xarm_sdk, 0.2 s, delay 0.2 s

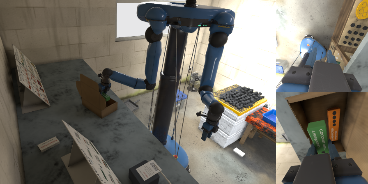R 43 -565 949, -21 -22 -95, 73 -69 0, 40. L 467 131 936, 0 0 -100, 53 -85 -1, 36. Base. Camera 1267 -394 1739, -85 8 -52, 4 100 8
right.set_servo_cartesian([43.5, -564.8, 949.2, 180.0, 17.8, 46.5])
right.set_gripper_position(358)
left.set_servo_cartesian([467.4, 131.4, 935.9, -179.6, 0.1, 31.9])
left.set_gripper_position(327)
base.move(0.0, 0.0, 0.0)

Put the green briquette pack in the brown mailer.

right.set_servo_cartesian([43.8, -564.6, 914.4, 180.0, 17.9, 46.5])
right.set_gripper_position(269)
left.set_servo_cartesian([467.6, 131.7, 935.7, -179.6, 0.1, 31.9])
